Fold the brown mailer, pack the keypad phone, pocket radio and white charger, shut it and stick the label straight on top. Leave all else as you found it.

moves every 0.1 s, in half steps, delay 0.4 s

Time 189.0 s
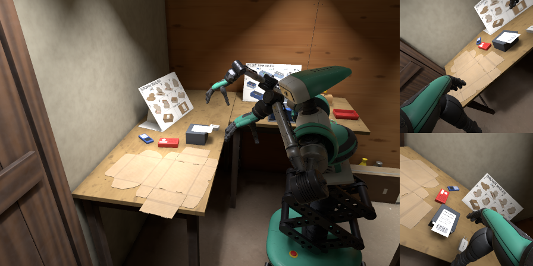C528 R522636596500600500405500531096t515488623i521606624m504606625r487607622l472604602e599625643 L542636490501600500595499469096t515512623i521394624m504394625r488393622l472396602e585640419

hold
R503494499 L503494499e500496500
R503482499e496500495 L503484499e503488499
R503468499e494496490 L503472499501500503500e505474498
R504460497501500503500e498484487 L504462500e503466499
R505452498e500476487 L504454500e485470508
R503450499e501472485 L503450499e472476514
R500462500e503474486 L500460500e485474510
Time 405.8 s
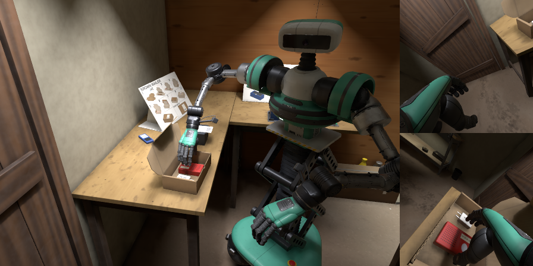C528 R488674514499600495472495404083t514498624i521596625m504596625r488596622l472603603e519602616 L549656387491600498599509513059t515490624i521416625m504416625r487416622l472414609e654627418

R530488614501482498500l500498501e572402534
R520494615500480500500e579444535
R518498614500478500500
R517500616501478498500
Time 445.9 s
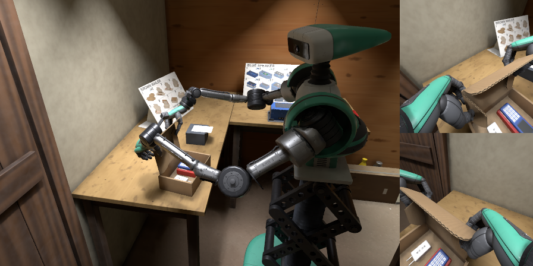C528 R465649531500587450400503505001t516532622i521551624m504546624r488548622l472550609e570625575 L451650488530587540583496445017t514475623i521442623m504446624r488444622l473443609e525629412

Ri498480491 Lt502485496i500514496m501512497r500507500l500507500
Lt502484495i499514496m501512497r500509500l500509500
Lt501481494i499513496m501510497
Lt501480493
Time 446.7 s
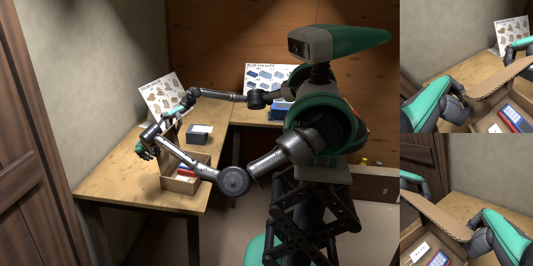C528 R465648531500587450400503505000t516531623i521549625m505545624r488547622l472548609e570625575 L451650488530587540583496445002t516469623i520450623m506455624r488453622l473451609e525629412

Rt498518494i499489495m500494497 Lt499487496i499507498m501502499
Rt500503499i500498499m500499499 Lt500498499i499501499m500501500
Rt500499500i500501500m500501500r500501500l500501500 Lt499500499i497498499m499499500r500499500l500499500
Rt500499500i500501500m500502500r500502500l500502500 Lt499500499i500495500m499498500r500498500l500498500
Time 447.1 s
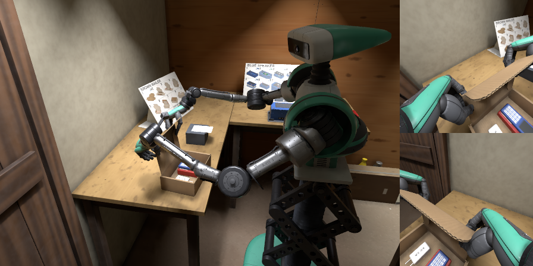C528 R465648531500587450400503505000t516531623i521549625m505545624r488547622l472548609e570625575 L451650488530587540584496445000t517467623i521452624m503456624r488453622l473451609e525629412

Rt500498500i500502500m500502500r500503500l500503500 Lt500500499i500497500m499497500r500497500l500497500
Rt500498500i500502500m500502500r500504500l500504500 Lt500499500i500498500m499497500r500497500l500497500
Rt499494500i500510500m500509501r500508500l500510500 Lt500504500i500490500m499493499r500493500l499490500
Rt498489500i500519499m500520500r500517500l499519500 Lt500510501i500485501m500476501r499483500l499481501
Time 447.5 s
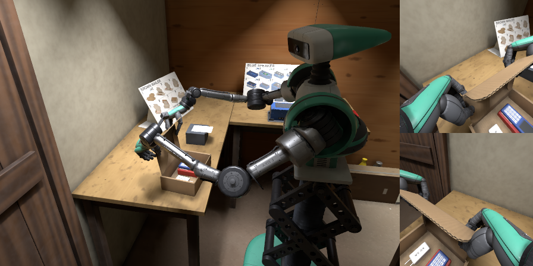C528 R465648531500587450400503505003t517529623i521550625m505546625r488547622l472549609e570625575 L451650488530587540584496445004t517472623i521450624m503456624r488453622l473451609e525629412

Rt498483500i500526498m499530500r500520500l500519501 Lt500518500i499478500m500475501r499478501l499478500
Rt498481500i499522499m499518500r500521500l500520500 Lt500519500i499482501m501478502r499478501l500484500
Rt499485500i499509501m499512500 Lt500516499i499490500m502489500r501488500l501490499
Ri500500501m499503500l501507499 Lt500506500r501494499l500493499
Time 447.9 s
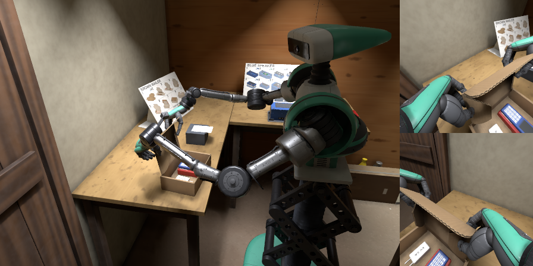C528 R465649531501587450400504505011t517525623i521554625m505550625r488552622l472554609e570625575 L451649488530587540583496445010t516474623i522446624m502452624r488449622l473447609e525629412

Lt500497501m501498500r501498499
Rt501500500 Lt500494501
Rt501503500 Lt500493500
Rt502504500 Lt500494500
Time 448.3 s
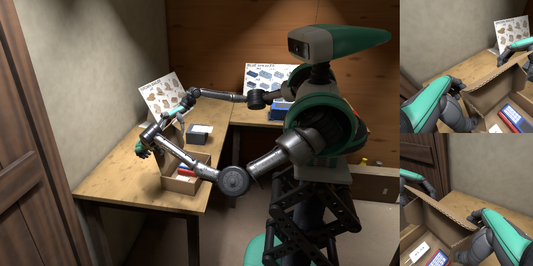C528 R465649531501587450400504505059t514504624i521580625m504576625r488576622l472578610e570625575 L451649488530587540583496445056t515495623i521424625m503425625r487424622l473424609e525629412

Rt502505501
Rt502505501
Rt502505501
Rt501505500
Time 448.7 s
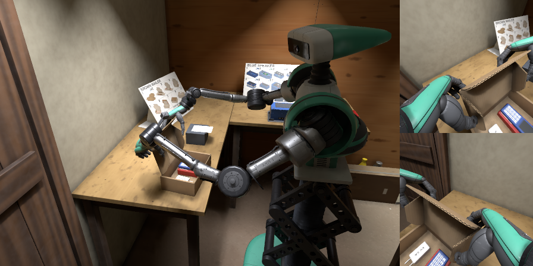C528 R465649531501587450400504505058t514504624i521577625m504577625r488577622l473579609e570625575 L451649488530587540583496445052t515490624i521424625m504423625r488423622l472420609e525629412

Rt501504500
hold
Rt500503500
hold
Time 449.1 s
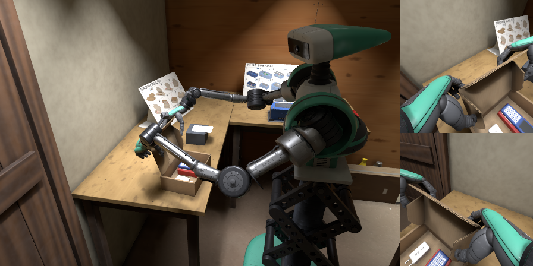C528 R465649531501587450400504505053t515509624i521577625m504577625r488577622l473579609e570625575 L451649488530587540583496445050t515488624i521424625m504423625r488423622l472420609e525629412

Lt501500501
Lt501501501
hold
Lt501501500
hold
Rt500501500
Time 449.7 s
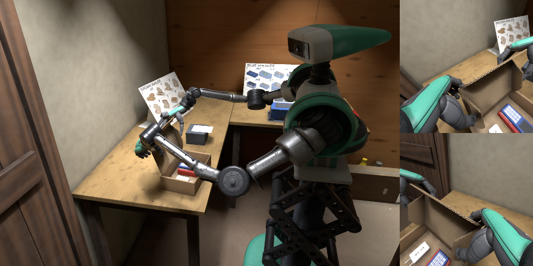C528 R465649531501587450400504505051t515511624i521577625m504577625r488577622l473579609e570625575 L451649488530587540583496445049t515488625i521424625m504423625r488423622l472420609e525629412

Lt501501499
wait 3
Lt500500501
hold
hold
Lt500499500
hold
Rt499500500
Rt499500500 Lt500500499
Rt499500500
Rt501500500
Rt501500500
hold
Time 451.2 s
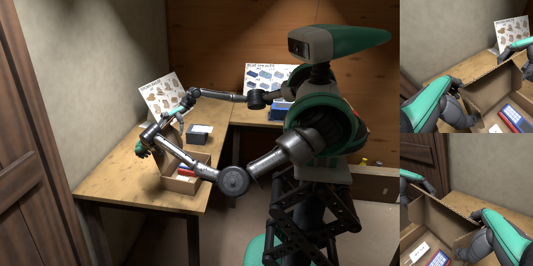C528 R465649531501587450400503505051t515511624i521577625m504577625r488577622l473579609e570625575 L451649488530587540583496445051t515489625i521424625m504423625r488423622l472420609e525629412

hold
Lt500500501
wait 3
R503500499500498500500 L504500502501504503500
R511500497502488505500 L511500508502514508500
R517502493503478511500 L517502511505522512500t501499499
R517504493504476514500 L519502515505526512500
R514502494502480513500 L517502511503522511500
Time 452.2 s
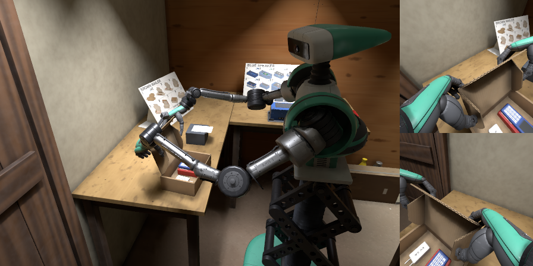C528 R465649531501587450400504505051t515511624i521577625m504577625r488577622l473579609e570625575 L451649488530587540583496445051t515489625i521424625m504423625r488423622l472420609e525629412

R512500499501488507500t500505500 L512500504502512505500
R510498503t500507500i500498500m500499500r500496500l500496500 L507498495
R511496506t501515498i500493499m500496499r500495500l500495500 L506498489
R511496506t501520497i499489499m500495499 L504498488
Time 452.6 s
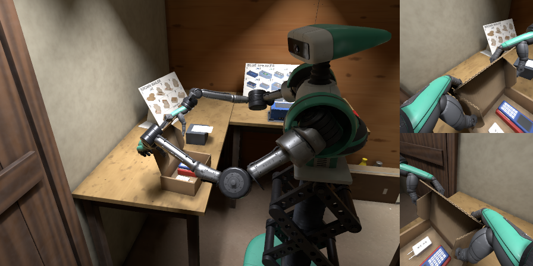C528 R468649530501588452400497492051t515511624i521577625m504577625r488577622l473579609e572626576 L454650490529588538575504434050t515489624i521424625m504423625r488423622l472420609e526631412

R511496506t501512498i499491499 L504498488t500499501
R509498505t500505500i500493500m500496500r500496500l500496500 L505496491t500500501
R509498505t499499501m500496500r500494500l500494500 L504496493
R511498501503502504500t499496501i501497500r500494500l500494500 L509500491502498505500
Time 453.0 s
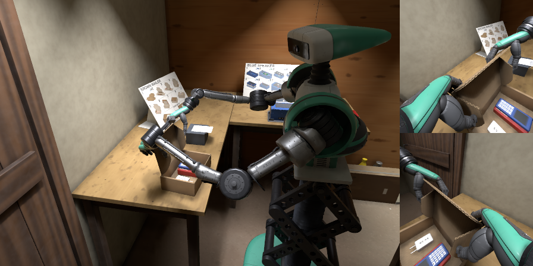C528 R470649530501588453401494487048t515515624i521578625m504577625r488576622l473577609e574627578 L455650490529588537571506430051t515489624i521424625m504423625r488423622l472420609e527631411

R521502495506508514500i500497500r500495500l500495500 L523504487506492514500
R533508490507510524500t499499500i500497500m500498501r500496500l500496500 L535508485510488524500e550536436
R541512488510510528500m500499501 L543510484509488530500t500498500e558536434
R540516485513510527500t500500501i500498500 L542514486507490529500
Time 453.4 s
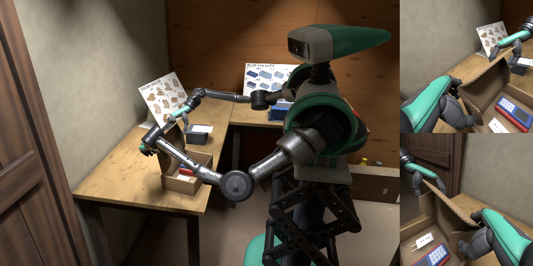C528 R472649532501588453401494487030t516526623i521571625m504571624r488571622l472573609e576627579 L456649488529588537571506430050t515489625i521424625m504423625r488423622l472420609e527632410

R535520485515508524500t500499500 L538518489504494527500t500491499i500504500m500502499r500506500l500506500
R532526488515506519500t501499500i500499500 L533524490501496523500t501485498i500507499m500504499
R529528488516504517500 L529526493499496522500t501484498i500508499m500505499
R529530488512502516500 L529530493499496520500t501492499i500505500m500502500
